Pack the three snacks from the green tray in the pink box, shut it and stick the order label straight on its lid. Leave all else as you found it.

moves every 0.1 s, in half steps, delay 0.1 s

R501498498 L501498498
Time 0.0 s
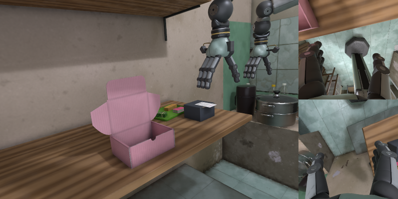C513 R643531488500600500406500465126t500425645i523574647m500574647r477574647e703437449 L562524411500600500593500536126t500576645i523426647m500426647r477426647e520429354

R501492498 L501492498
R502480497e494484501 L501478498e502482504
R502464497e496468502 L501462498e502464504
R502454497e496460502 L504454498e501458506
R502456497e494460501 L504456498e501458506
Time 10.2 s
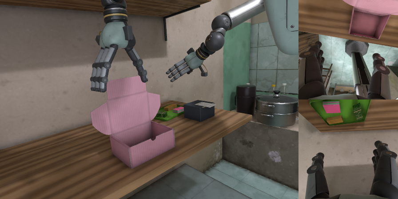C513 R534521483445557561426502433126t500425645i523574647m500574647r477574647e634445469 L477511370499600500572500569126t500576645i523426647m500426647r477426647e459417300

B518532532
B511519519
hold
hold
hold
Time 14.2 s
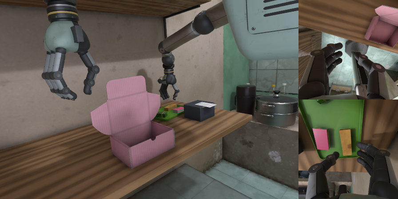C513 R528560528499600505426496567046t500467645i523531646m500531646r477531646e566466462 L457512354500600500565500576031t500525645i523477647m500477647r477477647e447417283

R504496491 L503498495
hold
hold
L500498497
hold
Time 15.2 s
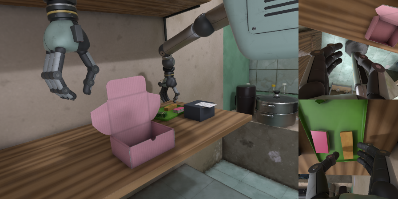C513 R528566526499600505426496567046t500467645i523531646m500531646r477531646e565469461 L457512353500600500565500576030t500525645i523477647m500477647r477477647e447417283

R502540494
R502530494
R502514494
R503504495
hold
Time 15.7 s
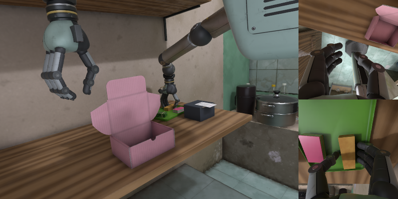C513 R528575526499600505426496568046t500467645i523531646m500531646r477531646e560478457 L457512353500600501565500576030t500525645i523477647m500477647r477477647e447417283

hold
R502502497t500502500i500498500m500498500r500498500
R502500497t500505500i500495500m500495500r500495500
Rt500509500i500491500m500491500r500491500 L503498500
Rt500501500i500500501m500500501r500500501
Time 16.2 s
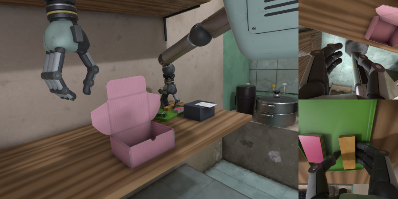C513 R528575526499600505426496568042t500469645i523528646m500528646r477528646e560478456 L457512353500600500565500576030t500525645i523477647m500477647r477477647e447417283

Rt500504500i500499500m500499500r500499500
Rt500504499i500498499m500498499r500498499
Ri500497499m500497499r500497499
hold
R503498495t500503500
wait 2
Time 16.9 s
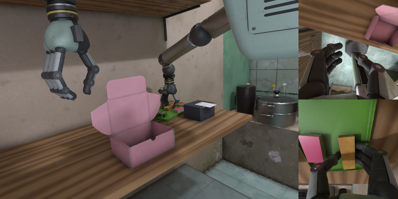C513 R528575526499600505426496567033t500474644i523524646m500524646r477524646e560478457 L457512353500600500565500576030t500525645i523477647m500477647r477477647e447417283

Ri500499500m500499500r500499500
hold
hold
R503476495i500498500m500498500r500498500
R504458491
R504456476500496503500t500503500
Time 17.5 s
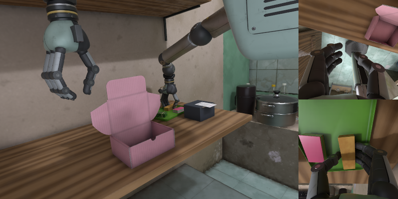C513 R528572526499600505426496568032t500474644i523524646m500524646r477524646e563474459 L457512353500600500565500576030t500525645i523477647m500477647r477477647e447417283

R506464460500490503500
R505462455499488504500i500498500m500498500r500498500
R503468443499486504500t500504499
R500470427499482504500
R499470414500478507500i500497500m500497500r500497500
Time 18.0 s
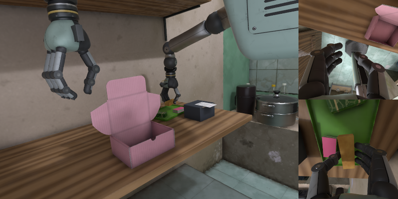C513 R529564517496600505421493561032t500474645i523524647m500524646r477524646e584465468 L457512353500600500565500576030t500525645i523477647m500477647r477477647e447417283

R500466400500476507500
R502462389500472507500
R503458385499470509500t500504499i500497499m500497499
R503460385499470509500e550484498
R501460384499470509500e541484497
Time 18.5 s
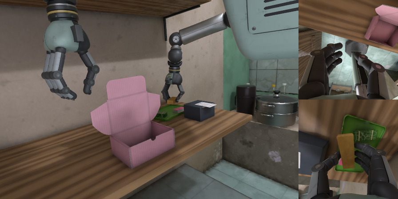C513 R528555491488599505409487540031t500475645i523523647m500523647r477523647e605461470 L457512353500600500565500576030t500525645i523477647m500477647r477477647e447417283

R500460385499470509500t500505499e531486497
R500462388499470509500
R502462386499470509500
R503462387500470507500
R499462387500470507500
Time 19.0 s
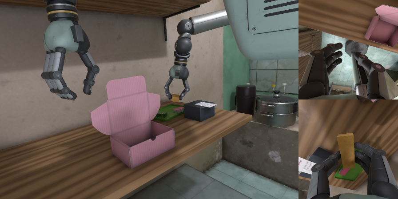C513 R528544460478598501403479513031t500475645i523523647m500523647r477523647e614457469 L457512353500600500565500576030t500525645i523477647m500477647r477477647e447417283

R489468387499468509500
R478476389499466509500
R461488392500466510500e434498507
R446498399500466510500e416498505
R431510410500466510500e405518499 Le499502502
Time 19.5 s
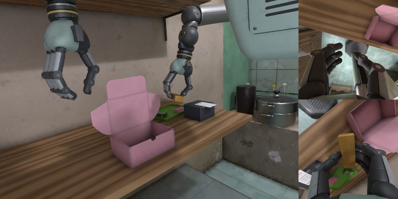C513 R523537430471596494406471484031t500475645i523523647m500523647r477523647e606456470 L457512353500600500565500576030t500525645i523477647m500477647r477477647e447417283

R419522421500466510500
R412530434500468510500
R410534440500470510500
R413534446500472510500
R418532450500474510500
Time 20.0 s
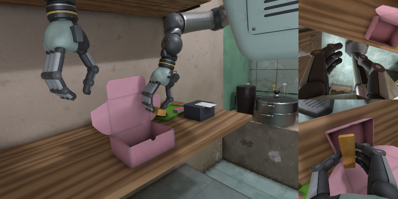C513 R500544409467593485418463456031t500475645i523523647m500523647r477523647e579463467 L457512353500600500565500576030t500525645i523477647m500477647r477477647e447417283

R437524461500480507500e441518476
R461516475499488504500
R482504490500494503500
hold
hold
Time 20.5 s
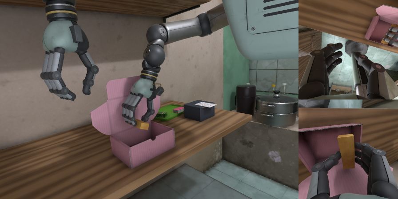C513 R484550400465591479428460443031t500475645i523523647m500523647r477523647e565468461 L457512353500600501565500576030t500525645i523477647m500477647r477477647e447417283

hold
R503500500
hold
hold
R502500504
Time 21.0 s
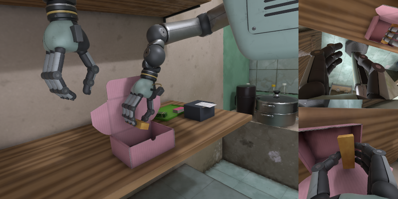C513 R485550400465591479428460443031t500475645i523523647m500523647r477523647e565468461 L457512353500600501565500576030t500525645i523477647m500477647r477477647e447417283

hold
hold
hold
R495518497
R487538494
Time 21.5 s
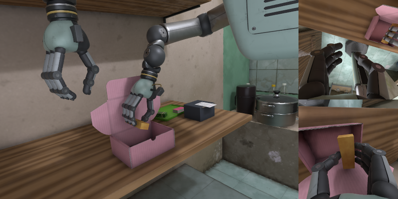C513 R485550401465591479428460443031t500475645i523523647m500523647r477523647e566468461 L457512353500600500565500576030t500525645i523477647m500477647r477477647e447417283

R481556492
R477564494
R482560495
R487548494e486526485
R492536494e488516489
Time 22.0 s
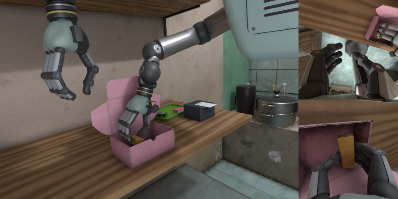C513 R479567399465592479428460443031t500475645i523523647m500523647r477523647e560479457 L457512353500600500565500576030t500525645i523477647m500477647r477477647e447417283

R495530494
R496528495
R498524496
R500514497
hold
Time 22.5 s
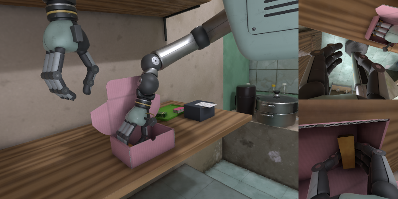C513 R477574398465591479428460443030t500476644i523523647m500523647r477523647e559482455 L457512353500600501565500576030t500525645i523477647m500477647r477477647e447417283

Rr500497499
R501506498499500502500
hold
hold
R504502501r500497499
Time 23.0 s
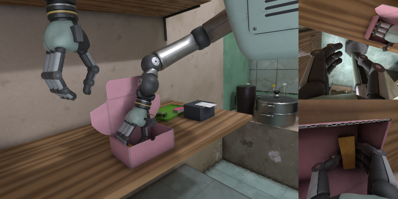C513 R477574398465591479428460443030t500476644i523523647m500524647r477523647e559482454 L457512353500600501565500576030t500525645i523477647m500477647r477477647e447417283

R508498503t500501500i500499499m500499499r500499499
Rt500497501i500502500m500502500r500502500
R506494502t500494501i500504500m500503500r500504500
R509474504t500494501m500503500
R511448505t500494501
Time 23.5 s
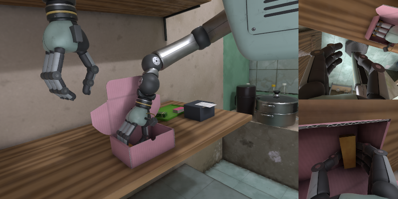C513 R478573399465591479429460443035t500474645i523526647m500526647r477526647e559482455 L457512353500600501565499576030t500525645i523477647m500477647r477477647e447417283

R514424508t500497500
R518412505t500499500e511446520
R518420505
R516440501
R509466501
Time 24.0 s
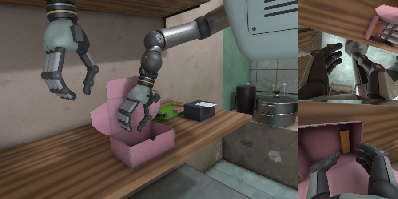C513 R482554400464591479429459443040t500470645i523528647m500528647r477528647e563471460 L457512353500600501565499576030t500525645i523477647m500477647r477477647e447417283

hold
hold
hold
R520498507503498500500t500499500i500502500m500502500r500502500
R540498516504496498500t500496500i500504500m500504500r500504500
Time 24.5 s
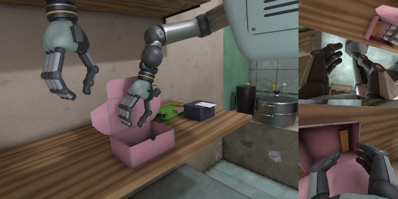C513 R482551401465591479429459443040t500470645i523528647m500528647r477528647e564469461 L457512353500600500565500576030t500525645i523477647m500477647r477477647e447417283

R566496532504494498500i500504500
R587496544507490497500
R601496551508490496500e587480529
R605496552508490496500e595478525
R602496557510488497500e599480518
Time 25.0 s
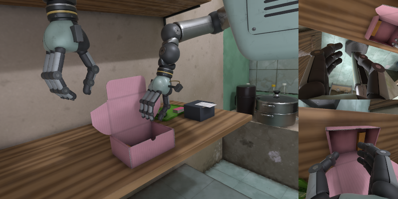C513 R507550413469594483433466435047t500467645i523532647m500531647r477531647e586465468 L457512353500600501565499576030t500525645i523477647m500477647r477477647e447417283

R593498565511488495500
R579500580509486494500
R562504592509486494500
R537508604511486495500
R515512611512486494500
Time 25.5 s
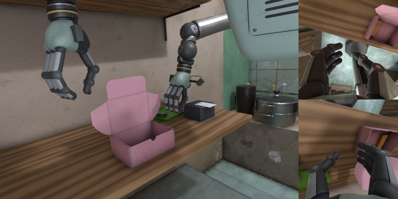C513 R525551433474596487440474425047t500467645i523532647m500532647r477531647e607462469 L457512353500600501565500576030t500525645i523477647m500477647r477477647e447417283

R492514612511488495500e494488501
R475514609511490495500
R467514609511490495500
R467514609510488497500
R467514606510488497500
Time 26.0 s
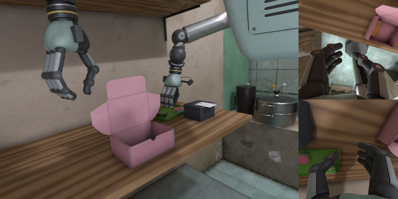C513 R520555467481598493449484416047t500466645i523532647m500532647r477531647e604460470 L457512353500600500565500576030t500525645i523477647m500477647r477477647e447417283

R468512605511490498500
R469512600511492498500e435496498
R474510586510492497500
R480506559507494497500
R490504535
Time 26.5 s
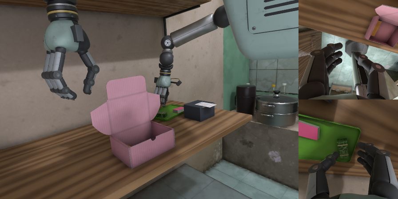C513 R513559491484599498456491411047t500466645i523532647m500532647r477531647e591460469 L457512353500600500565500576030t500525645i523477647m500477647r477477647e447417283

R499500516503498500500
hold
hold
R501498498
R500502497
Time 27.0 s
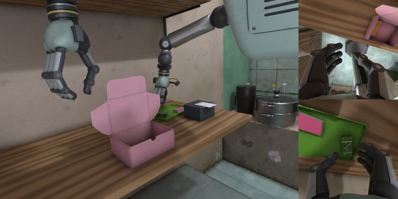C513 R512559494484599499457492410047t500466645i523532647m500532647r477531647e588460469 L457512353500600500565500576030t500525645i523477647m500477647r477477647e447417283

R501526498500502500500
R503548500500504500500
R503552500
R501548498502502501500
R501542498
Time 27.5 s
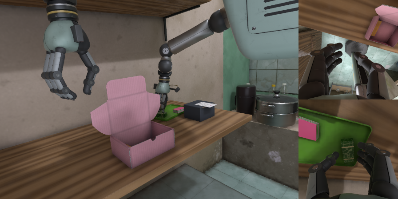C513 R512569495484599499455492411047t500466645i523532647m500532647r477531647e586465468 L457512353500600500565500576030t500525645i523477647m500477647r477477647e447417283

R501534498
R501518498
R501504498
hold
hold
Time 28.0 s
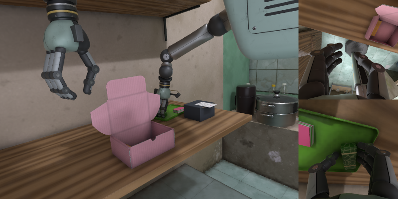C513 R512575495484599501455493411047t500467645i523532647m500532647r477531647e584469467 L457512353500600501565500576030t500525645i523477647m500477647r477477647e447417283

Rt500501500i500498500m500498500r500498500
R502500497t500505500i500495500m500495500r500494500
Rt500508500i500491500
Rt500505500i500495500m500495500r500494500
Rt500505500i500495500m500495500r500494500
Rt500505500i500496500m500495500
Rm500496500
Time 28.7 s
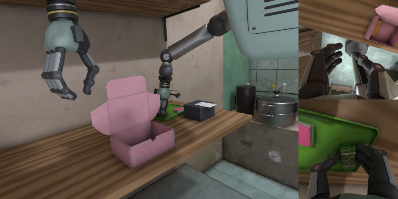C513 R512575495484599501455493411036t500472645i523525647m500525647r477525647e584469467 L457512353500600500565500576030t500525645i523477647m500477647r477477647e447417283

Rt500502500i500499500m500499500
Rt500505499i500497499m500497499r500496499
R501500498
hold
hold
Rt500505499
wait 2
R501476496
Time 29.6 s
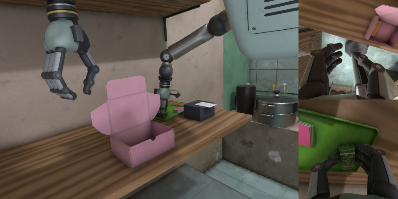C513 R512575495484599501455493411033t500473645i523523647m500524647r477523647e584469467 L457512353500600500565500576030t500525645i523477647m500477647r477477647e447417283

R503454492
R511444471501504498500
R520448443503508495500
R527452419507510493500e530472506
R534458402509512491500e524474504
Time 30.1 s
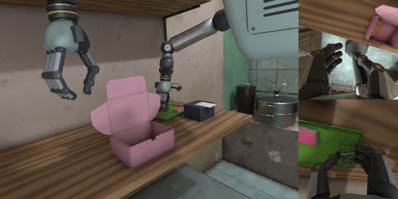C513 R515564487486599503451496413033t500473645i523523647m500524647r477522647e590463469 L457512353500600500565500576030t500525645i523477647m500477647r477477647e447417283

R536458393510514490500e513480502
R535458395510514490500e493484500
R533460394510514490500e472466498 Le499500504
R533460394510514490500e447440492
R530460391510514490500e424418483
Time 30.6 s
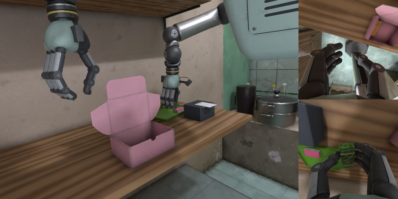C513 R524553459496599514440509420033t500473645i523523647m500524647r477522647e593456469 L457512353500600500565500576030t500525645i523477647m500477647r477477647e447417283

R524464390509516487500e400416472
R503472387509518487500e366424447
R480482389512518486500e341434423
R455494400512518486500e343466407
R433502407511518488500e351476388
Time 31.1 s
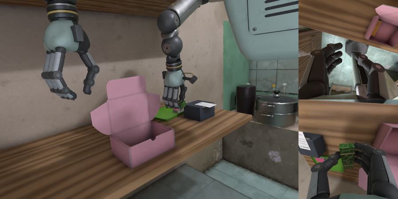C513 R524545430509596525431524431033t500473645i523523647m500524647r477522647e562435458 L457512353500600500565500576030t500525645i523477647m500477647r477477647e447417283

R418512418510516490500t500504499e368480375
R410516430510514490500i500498500e388504378
R414518438509512491500e413530395
R421518442507510493500
R443512460506508495500
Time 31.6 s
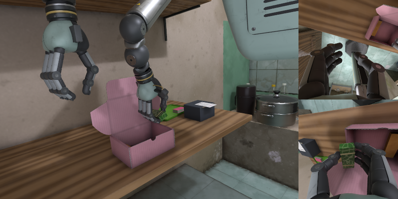C513 R499550408523592532425538446033t500473645i523523647m500524647r477522647e525437422 L457512353500600501565500576030t500525645i523477647m500477647r477477647e447417283

R464508475504506498500
R485502490
R500500497
hold
hold
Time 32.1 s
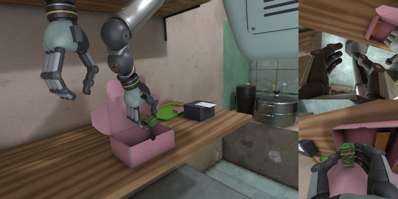C513 R494551405526591533424540449033t500473645i523523647m500524647r477522647e521440416 L457512353500600501565500576030t500525645i523477647m500477647r477477647e447417283

hold
hold
R502496501t500505499
hold
hold
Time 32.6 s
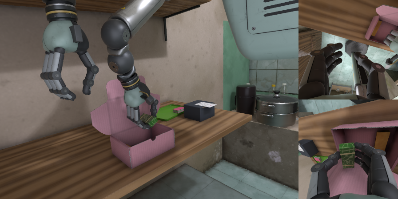C513 R494551405525591533424540449033t500473645i523523647m500524647r477522647e522440416 L457512353500600501565499576030t500525645i523477647m500477647r477477647e447417283

hold
R507524507
R511550512
R511564515
R511566515
R511556512e495538497
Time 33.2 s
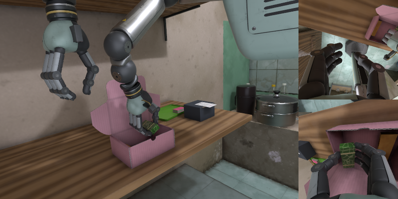C513 R495560407526591533424540449033t500473645i523523647m500524647r477522647e521446417 L457512353500600501565499576030t500525645i523477647m500477647r477477647e447417283

R510540507
R509532504
R509528504t500504499
R508518503
hold
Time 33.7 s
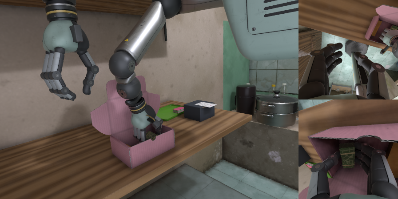C513 R497572409526591533424540449033t500473645i523523647m500524647r477522647e520454416 L457512353500600501565499576030t500525645i523477647m500477647r477477647e447417283

R502498501
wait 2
R501496498t500502499i500500499m500500499r500500499
R500494497t500499500i500503500m500503500r500503500
R498494496t500497500i500506500m500504500r500506500
R498494496t500497500m500504500
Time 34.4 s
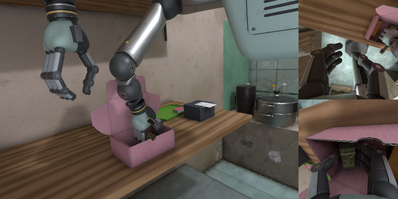C513 R497573409525591533424540448035t500473645i523524647m500525646r477524647e520455416 L457512353500600501565499576030t500525645i523477647m500477647r477477647e447417283

hold
R501494498
R500476497
R498450496
R496430492
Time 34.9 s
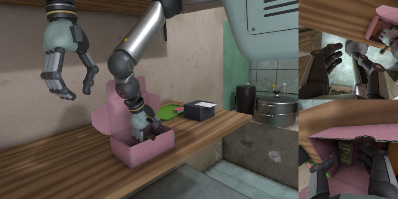C513 R496570409525591533424540448041t500470645i523529647m500529646r477528647e520453416 L457512353500600501565499576030t500525645i523477647m500477647r477477647e447417283

R495418487e503444492
R495426487
R495442489
R499468494
hold
